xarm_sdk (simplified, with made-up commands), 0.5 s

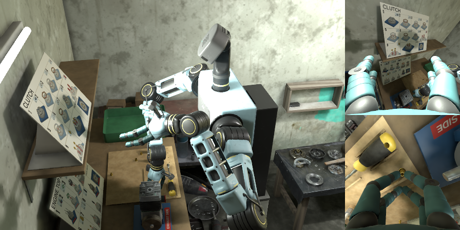R 319 -105 53, 8 -6 -100, 60 80 0, 6, tips 19 -11 131, 19 11 131, -19 6 130, -19 -6 130. L 385 204 640, 74 -59 -32, -54 -81 24, 112, tips 19 66 131, 19 -66 131, -19 -66 131, -19 66 131. Base. Camera 399 1167 1305, -11 -83 -55, -99 16 -3
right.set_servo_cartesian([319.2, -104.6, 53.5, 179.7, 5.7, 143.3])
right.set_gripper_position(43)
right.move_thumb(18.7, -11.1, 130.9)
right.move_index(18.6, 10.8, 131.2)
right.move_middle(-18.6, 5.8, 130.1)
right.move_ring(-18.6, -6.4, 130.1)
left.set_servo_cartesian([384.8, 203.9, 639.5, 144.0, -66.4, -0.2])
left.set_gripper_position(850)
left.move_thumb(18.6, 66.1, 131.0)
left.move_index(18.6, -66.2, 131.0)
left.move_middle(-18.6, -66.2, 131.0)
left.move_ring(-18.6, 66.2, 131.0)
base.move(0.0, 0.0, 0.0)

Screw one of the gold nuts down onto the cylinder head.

right.set_servo_cartesian([322.6, -93.9, 188.5, 176.7, 15.1, 199.2])
right.set_gripper_position(0)
right.move_thumb(18.7, -5.7, 128.3)
right.move_index(18.6, 1.7, 127.5)
right.move_middle(-18.6, -0.1, 127.3)
right.move_ring(-18.6, -0.5, 127.3)
left.set_servo_cartesian([384.6, 203.5, 639.6, 144.2, -66.5, -0.4])
base.move(-0.2, 0.1, 0.0)
